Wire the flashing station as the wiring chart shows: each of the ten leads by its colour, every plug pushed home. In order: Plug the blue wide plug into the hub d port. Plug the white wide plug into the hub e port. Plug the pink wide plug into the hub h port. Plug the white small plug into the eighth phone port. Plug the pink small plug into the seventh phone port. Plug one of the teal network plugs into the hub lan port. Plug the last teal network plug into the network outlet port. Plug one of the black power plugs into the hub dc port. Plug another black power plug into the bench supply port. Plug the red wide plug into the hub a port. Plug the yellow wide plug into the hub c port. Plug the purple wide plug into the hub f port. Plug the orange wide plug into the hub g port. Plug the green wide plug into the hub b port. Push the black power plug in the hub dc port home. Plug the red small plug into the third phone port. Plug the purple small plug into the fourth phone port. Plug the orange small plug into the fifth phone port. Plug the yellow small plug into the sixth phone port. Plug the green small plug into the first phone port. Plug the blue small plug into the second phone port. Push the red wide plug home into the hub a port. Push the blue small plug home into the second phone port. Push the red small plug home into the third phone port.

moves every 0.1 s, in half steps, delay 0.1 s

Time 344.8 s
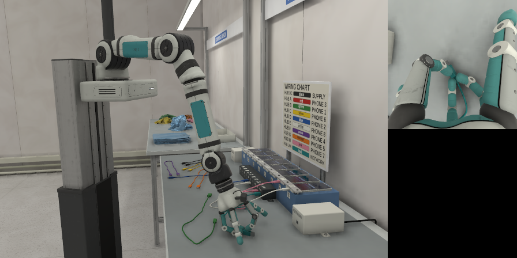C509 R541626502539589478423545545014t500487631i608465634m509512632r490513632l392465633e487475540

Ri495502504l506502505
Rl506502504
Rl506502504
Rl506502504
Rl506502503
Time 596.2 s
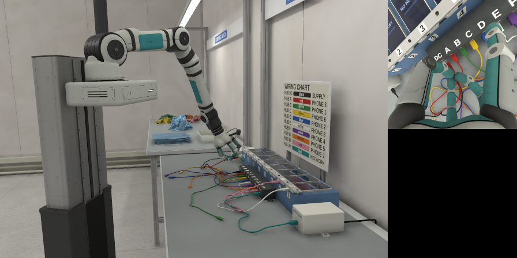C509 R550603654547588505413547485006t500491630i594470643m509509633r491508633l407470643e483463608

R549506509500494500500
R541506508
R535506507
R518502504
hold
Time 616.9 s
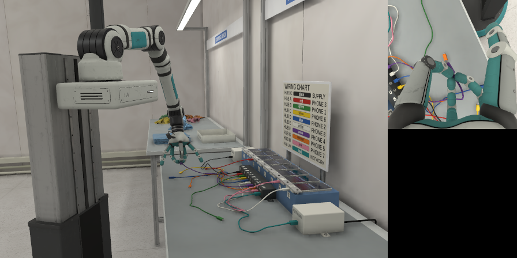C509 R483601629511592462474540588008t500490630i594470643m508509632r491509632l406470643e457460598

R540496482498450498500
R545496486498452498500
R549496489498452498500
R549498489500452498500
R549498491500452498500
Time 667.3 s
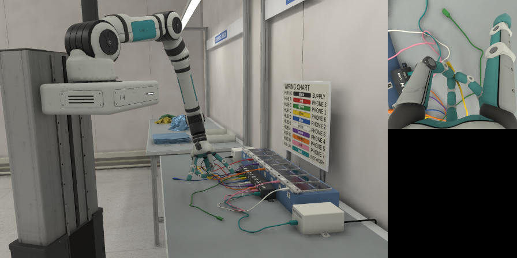C509 R516602573524591465449542575006t500492630i604466637m509509633r491508633l403468641e478453554

R542496480498454498500
R545496484500456496500m497499498
R545494488500456496500
R544494494500456498500
R544496496500458498500i501500499
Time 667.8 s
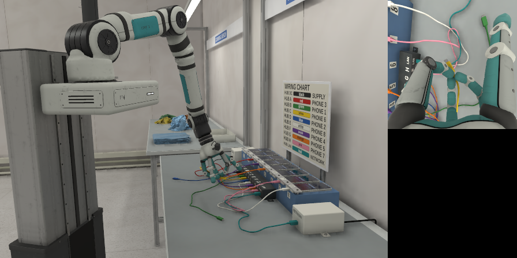C509 R527601569537590476425544549006t500492630i604466637m509509633r492508633l402468640e482450550

R542496496500460498500
R534496497500466498500
R524496498500476498500
R510496497500488498500
R502498498
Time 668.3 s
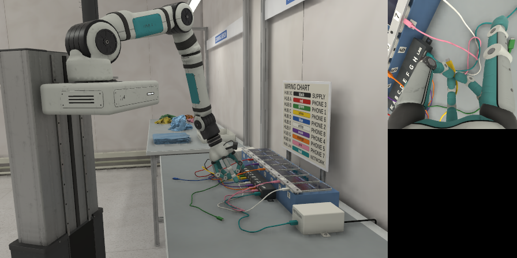C509 R538600569544589489413545520005t500492630i602467639m509509633r492508633l402468640e487449546

Rl499500500
R498498498
hold
R500498500502498500500i504499497
R511498509500490500500l500500499
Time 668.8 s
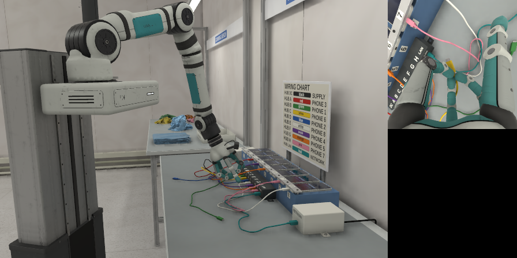C509 R539600569544589491413545519005t500492630i602467639m509509633r492508633l401468640e487449546

R526500518498482500500
R541502530496472498500
R554502541496464498500
R559502544496460498500l499499500
R558502543496460498500r503500499
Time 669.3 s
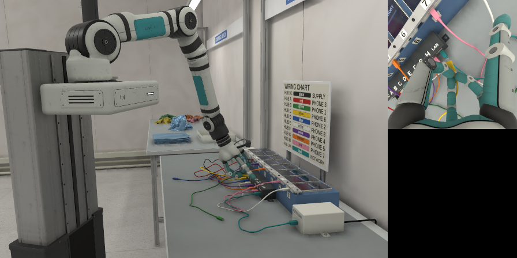C509 R550601577546589499411546495005t500492630i604466637m509509633r492508633l401468639e490453544

R554502541496464498500
R552502535498470498500
R543504526500480498500
R536506519500490498500
R536506515
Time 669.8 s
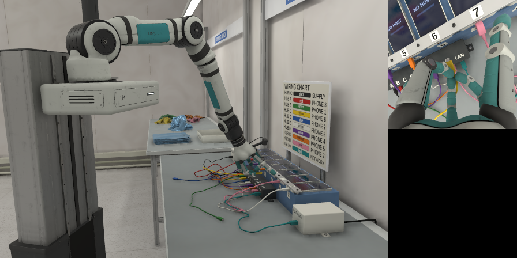C509 R564603587546589508416546470005t500492630i604466637m509509633r492508633l400467639e495461542

R531506511
R517504506i502499498l499500499
hold
hold
hold
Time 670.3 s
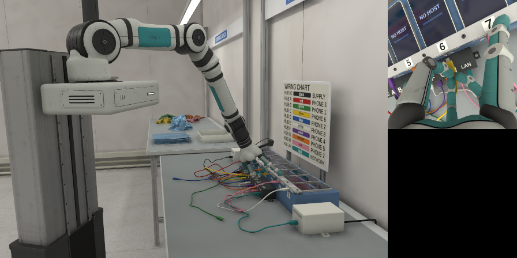C509 R570605590546588508417546470006t500492630i603466638m509509633r492508633l399467639e497467541

hold
Rm497499499
hold
hold
Rt500500501
Rt500499501i504499497l499500500
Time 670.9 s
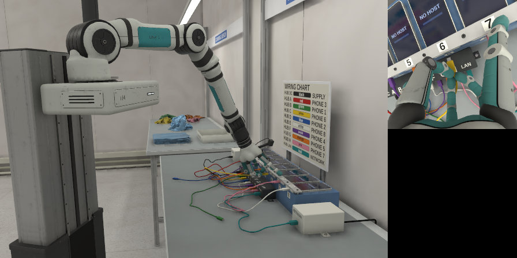C509 R570605590546588508417546470006t500492630i602467638m509509633r492508633l399467638e497467542

Ri505499496l498500499
Rl498499498
Ri504499497l498499498
R496498496500498500500t500498501i506498494m498500499r502501499l494498496
R498498496500496500500t500497501i507498494m498501499r501502499l492498494
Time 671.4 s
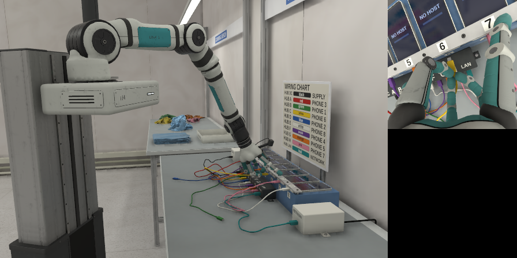C509 R570605590546588508417546470006t500491631i605466636m509509633r492508633l397467637e497467542

R498498496498496500500i507498494r501502500l492497493
R498498496498496500500i507498494r502502500
R498498498500494500500i503499496r502502500
R500498498
R502500498i501499498r503502499
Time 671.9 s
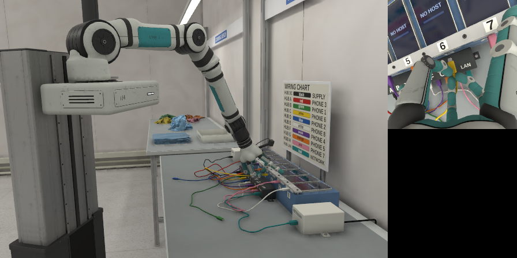C509 R570605590545589510418546466010t500488632i612464630m509511633r491509633l391464633e497467541

R502500500i502499498m497499498
R502500500i502499498m497498498
R502500500
Ri504499496r504501499
Rm496497498
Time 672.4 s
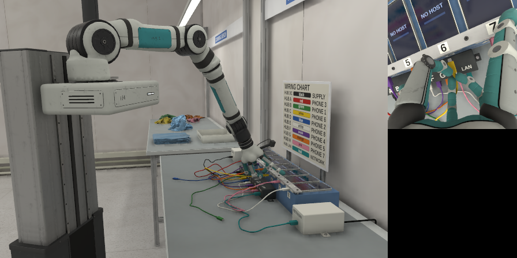C509 R571606590545589510418546466011t500488632i609465633m509511633r491510633l391464633e498469541

Ri504499496
Rm496497497
Rm496497497r505501499
hold
R498498498
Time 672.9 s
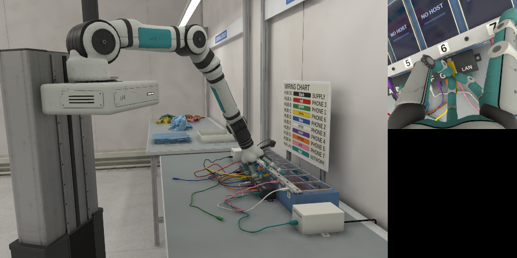C509 R572606590545589510418546466010t500488632i610465632m508511633r491510633l391464633e498469541

R500498498500498500500
R502498498m495497496r506501498
R502500500498498502500
R502500500
R502500500500498502500m494497496
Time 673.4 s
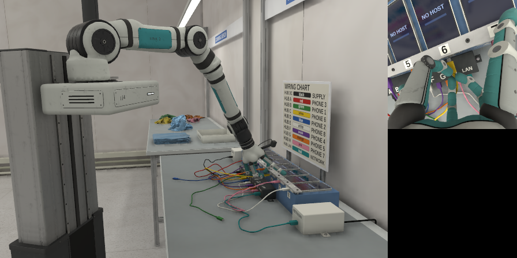C509 R572606590544589510418545464010t500488632i610465632m508511633r492510633l391464633e498470541

R500498498500498502500
Rr506501498
hold
Rm494496495r507501498
hold
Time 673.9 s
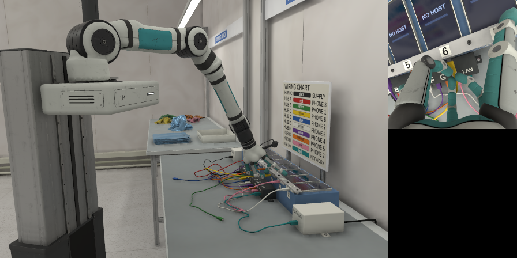C509 R573606590543590510418544463010t500488632i610465632m508511633r492510633l391464633e499470540

R498498498m493496495
R500498498500502500500
R502498498
R502498498
R502496498t500499501r508501498
